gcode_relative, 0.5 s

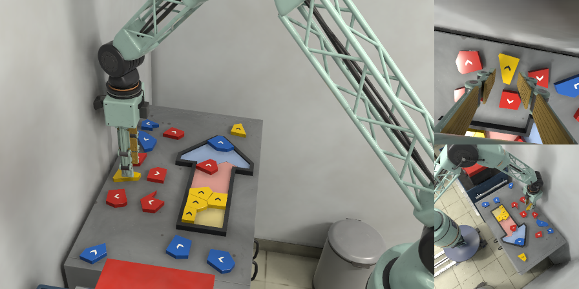R 792 -319 61, -2 1 -100, 5 -100 -1, 51. Base. Camera 469 628 886, 6 -80 -60, -99 -14 8

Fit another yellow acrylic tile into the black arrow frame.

G91 G1 X0.9 Y-0.3 Z-0.8
